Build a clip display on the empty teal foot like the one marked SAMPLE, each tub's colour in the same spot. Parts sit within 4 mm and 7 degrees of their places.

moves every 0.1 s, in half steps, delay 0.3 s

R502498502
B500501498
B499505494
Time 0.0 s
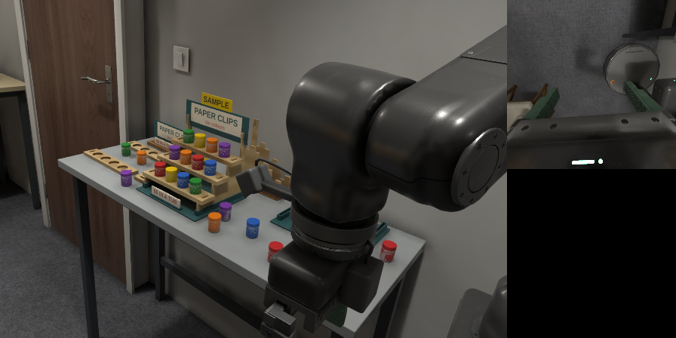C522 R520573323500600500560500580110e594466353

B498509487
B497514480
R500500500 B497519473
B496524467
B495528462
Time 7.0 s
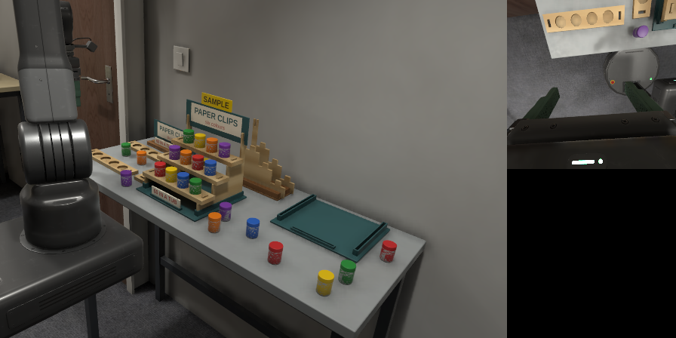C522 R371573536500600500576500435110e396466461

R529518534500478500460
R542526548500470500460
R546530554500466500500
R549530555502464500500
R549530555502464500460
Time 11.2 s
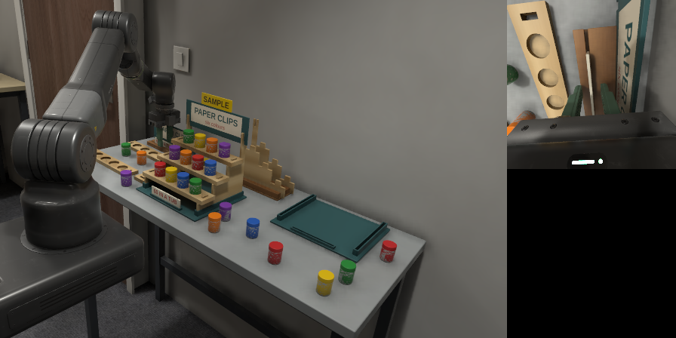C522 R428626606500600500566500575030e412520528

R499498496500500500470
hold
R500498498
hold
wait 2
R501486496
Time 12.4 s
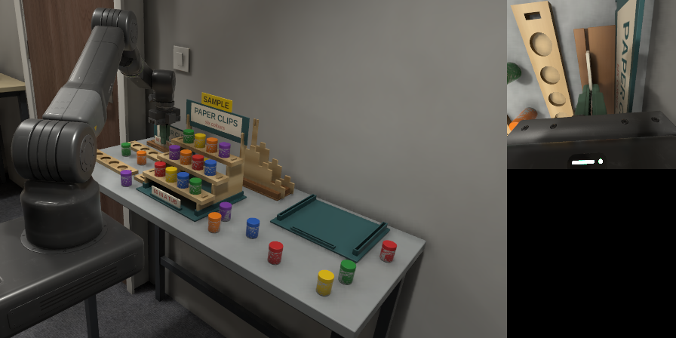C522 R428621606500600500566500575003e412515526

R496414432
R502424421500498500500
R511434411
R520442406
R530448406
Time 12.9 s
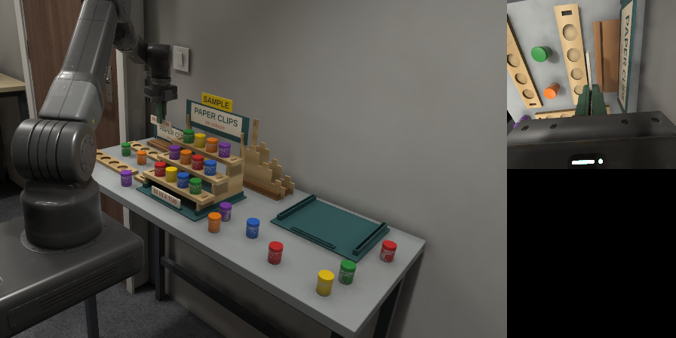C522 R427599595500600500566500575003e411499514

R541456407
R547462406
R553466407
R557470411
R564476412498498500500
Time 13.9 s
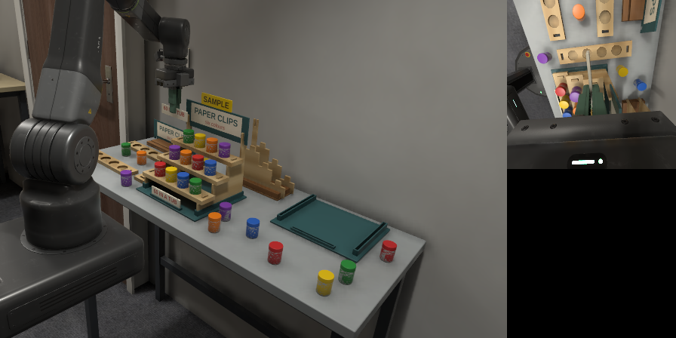C522 R449577547499600500565500576003e420470474

R578496424
R580498425500498498500
R582502425
R582504427
R582506429
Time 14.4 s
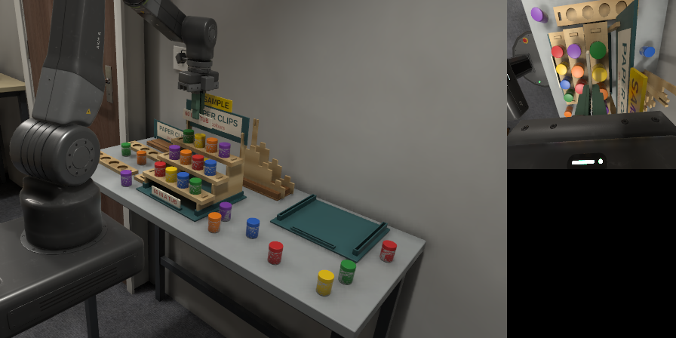C522 R470575526499600500565501576003e425466462

R583510431
R585514431
R585516433
R585520435
R586524437
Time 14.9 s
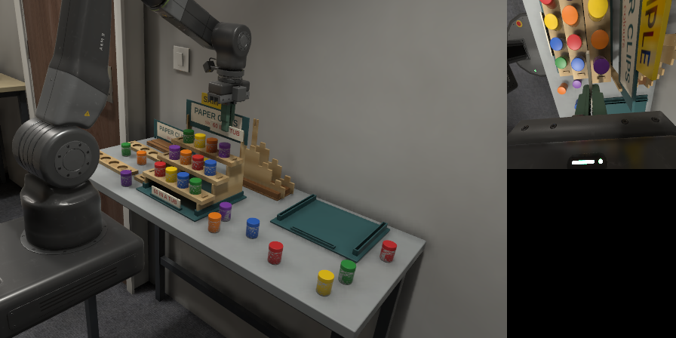C522 R492576506500600500564500577003e432466457

R584528437500498498500
R582532437
R582536439
R581542443
R577550446
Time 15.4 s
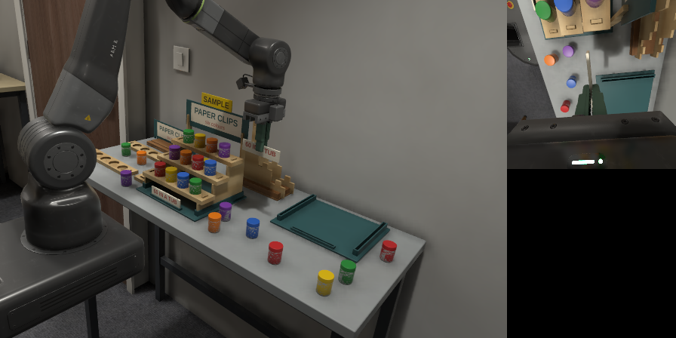C522 R517583486500600500564500577003e450471457

R573558449
R568566451
R558576457
R548586467500498498500
R533586477
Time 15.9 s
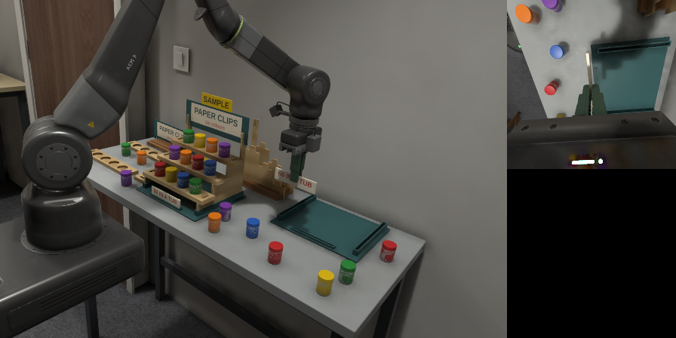C522 R537595473500600500564500577003e466479457

R516576485
R505552495
R500522498500500500500
hold
hold
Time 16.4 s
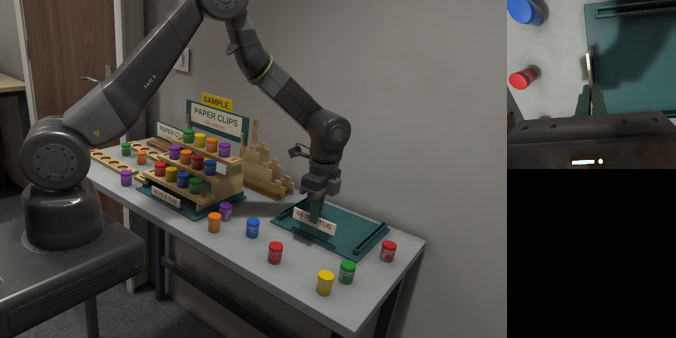C522 R549619464500600500563500578003e485494459

R496498501
hold
hold
R494498503
hold
hold
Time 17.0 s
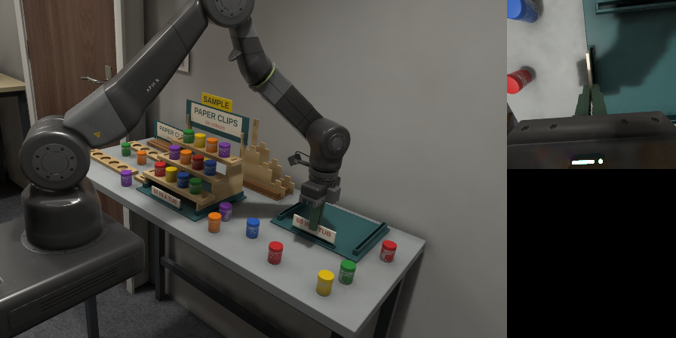C522 R549621464500600500563500578003e485495459

hold
R498500500
R498504502
R500506502
R500508502
R498508500
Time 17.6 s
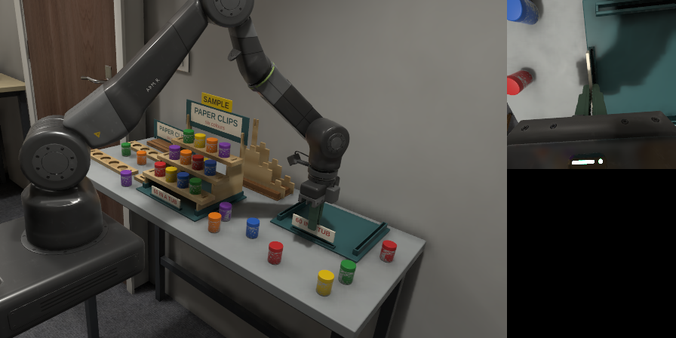C522 R549621465500600500563500578003e485495459

R498508500
R498508500
R498510500
R498512500
R498498500
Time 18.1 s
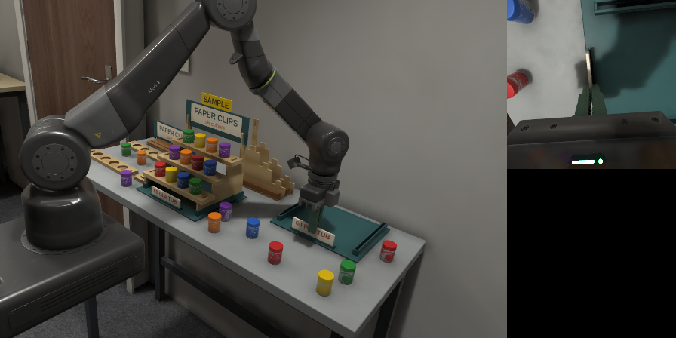C522 R549623465500600500563500578003e487496460

hold
hold
hold
hold
hold
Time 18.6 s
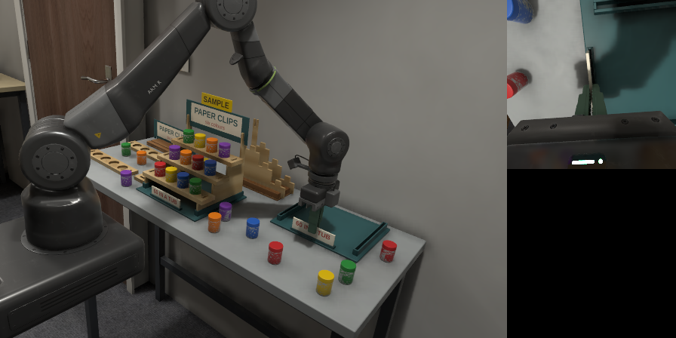C522 R549624465500600500563500578003e487496460

hold
R498498502502502498500
R501498504
R500500502
R498502500
R498504500
R498506500
R496508499
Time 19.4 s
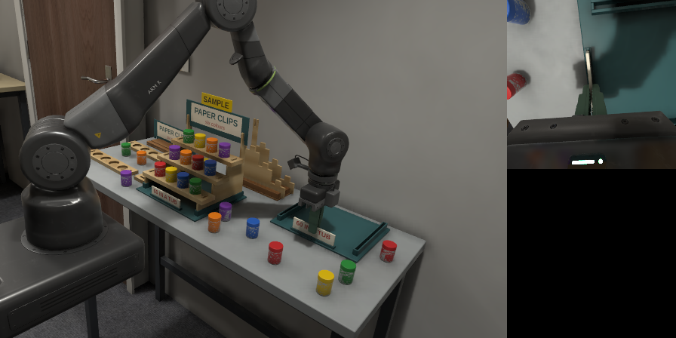C522 R550624466501600501564499577003e487496460

R496506499
hold
hold
R498498500500500500500
hold
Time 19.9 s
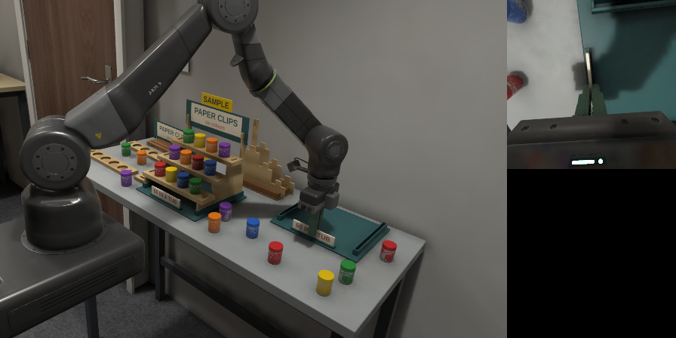C522 R550625466501600501563499577003e487497460

hold
hold
R498498500500500500519
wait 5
R498500498
R496506499
R496510499
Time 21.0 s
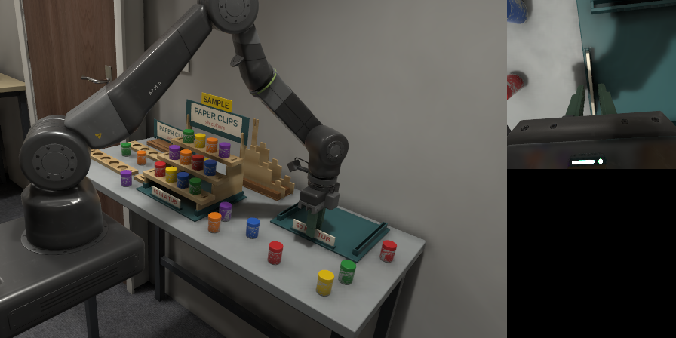C522 R550625466501600501563499577022e488497460

R498510500
R498508500
R498508500
R498506500
R498504500
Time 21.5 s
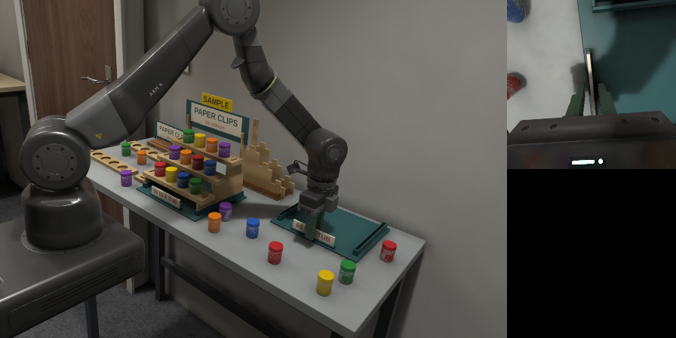C522 R549627466501600501563499577022e488498460

hold
hold
hold
R498498500498500500500
hold
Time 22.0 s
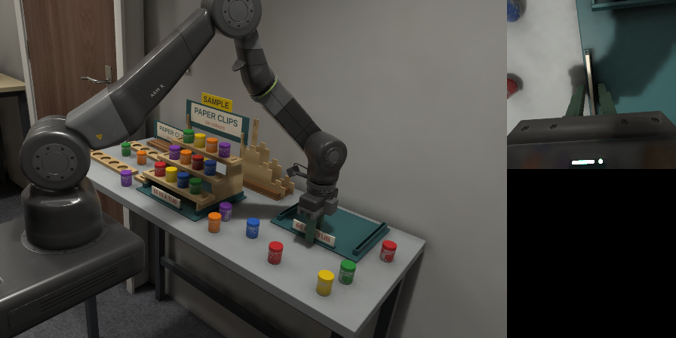C522 R550629466501600501563499577022e489499461

R498500500500500500478
hold
hold
hold
hold
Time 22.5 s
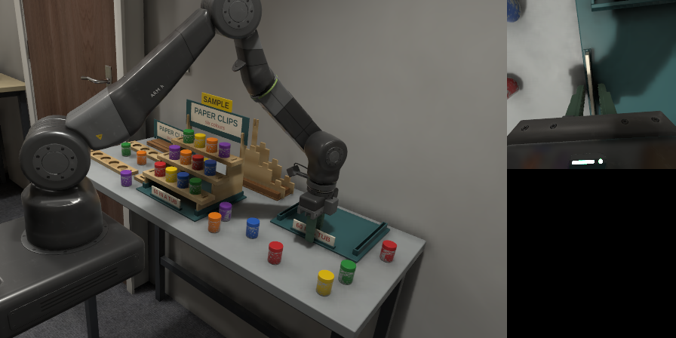C522 R550629466501600500563499577022e489499461

R496500499
hold
R493500495
R491498491
R488498488
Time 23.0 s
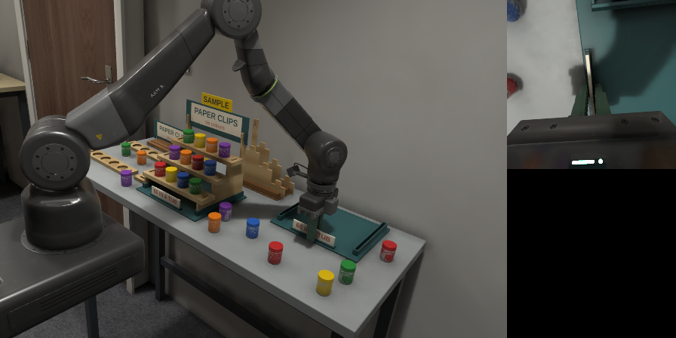C522 R550629466501600501563499577011e489499461

R486498486
R483498482
R481498481
R481498481
R481498479
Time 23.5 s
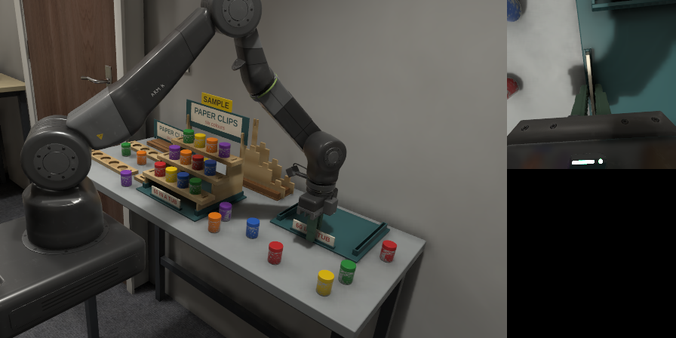C522 R549629466502600501563498578011e489499460

R481498479
R478498477
R478498477
R478498477
R481498479
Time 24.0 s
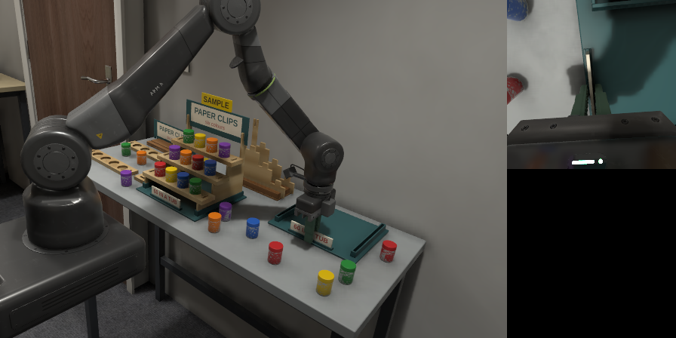C522 R548629464502600502563497577011e488497459

R479498479
hold
R486500486
hold
hold
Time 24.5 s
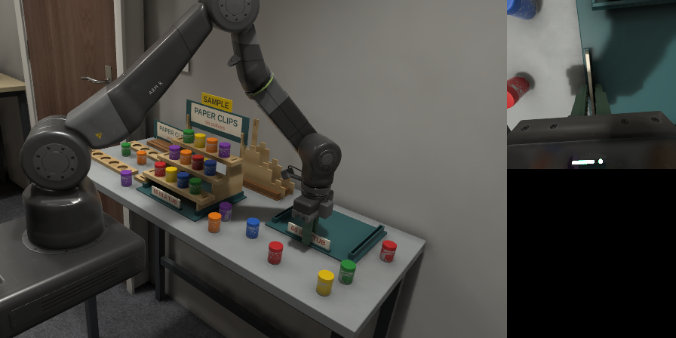C522 R546629461502600502563497577011e487496458

hold
R498498500500500500500
hold
hold
hold
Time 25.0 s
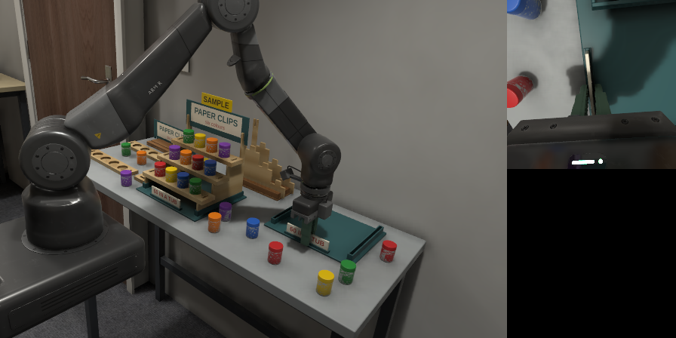C522 R545629461502600501563498577011e488496457

R498498500
hold
hold
hold
R498498500500500500519
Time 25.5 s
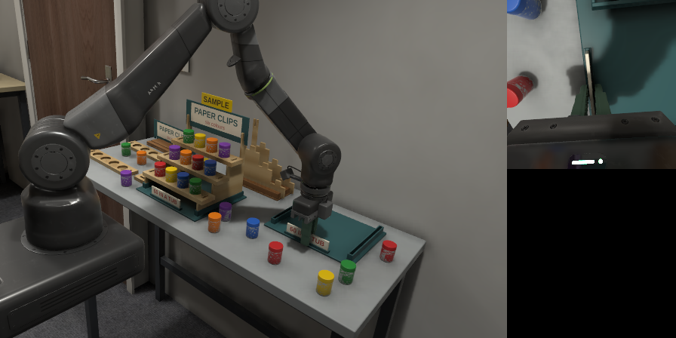C522 R545629461502600501563498577011e488497458

hold
hold
hold
hold
R498498500
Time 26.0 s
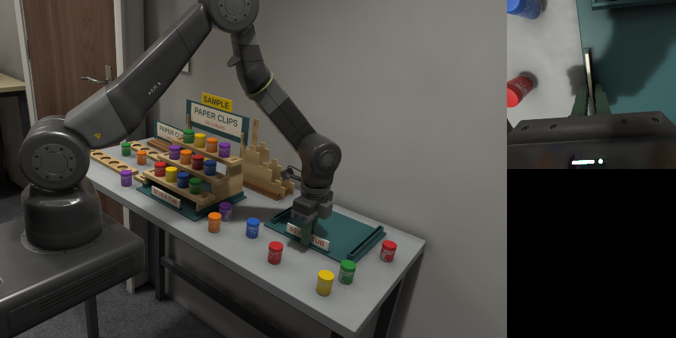C522 R545629461501600501563498577011e488497458

R496492499
R493462495498500500500
R491430493
R493404495
R494398503500500502500
R488406526503500504500
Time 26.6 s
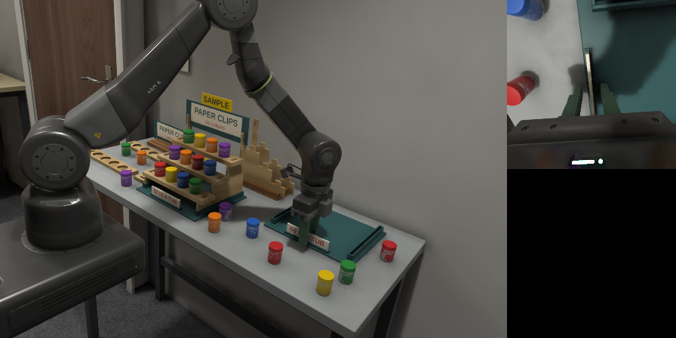C522 R545624460501600500563499577030e484492456

R478422554503500504500
R469436575503500504500
R465450590505500503500
R462460597507500505500
R460468599507500505500
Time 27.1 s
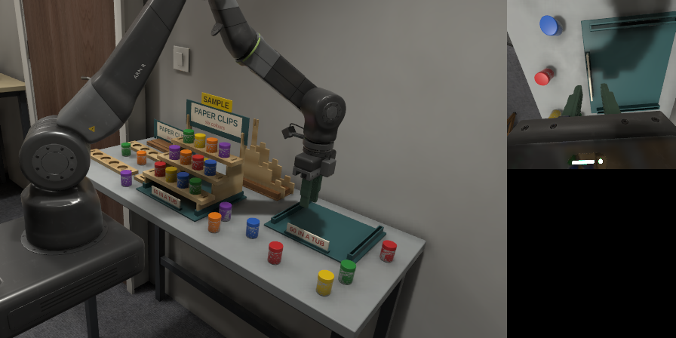C522 R543602466500600502564499577030e472483455

R461474601505500505500
R459478603505500503500
R459484603507500503500
R459488601507500505500
R461494603507500505500
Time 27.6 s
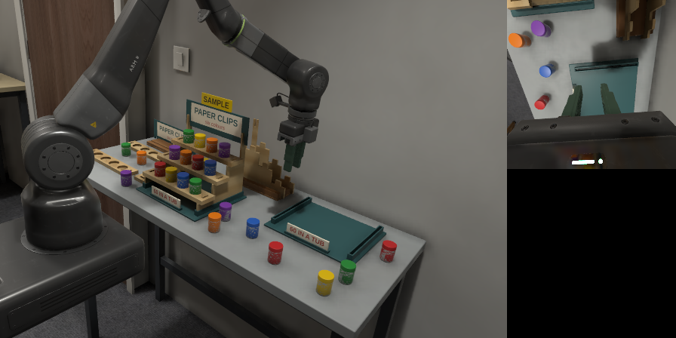C522 R533591492496600506564498577030e463480463

R461502603507500505500
R460516599
R466530586505498503500
R476542558505498503500
R488546526505500503500
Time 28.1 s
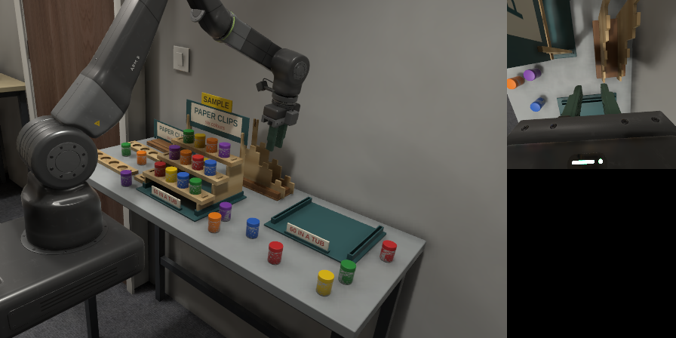C522 R522589520492599511564497577030e459482474

R495528509
hold
hold
hold
R500500498
